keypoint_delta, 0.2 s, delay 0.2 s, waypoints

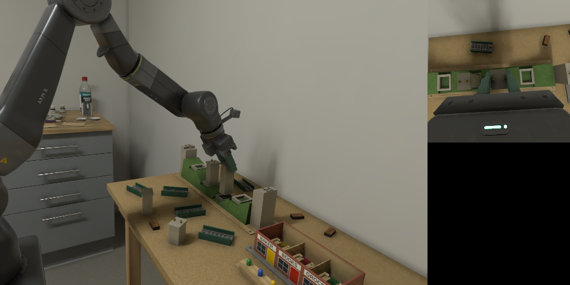R 67 301 860, 43 86 28, 54 0 -84, 31. Base. Camera 419, 2 26 97, 100 -6 0

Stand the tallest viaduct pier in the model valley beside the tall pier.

R500509500516500475482500527 B500500500
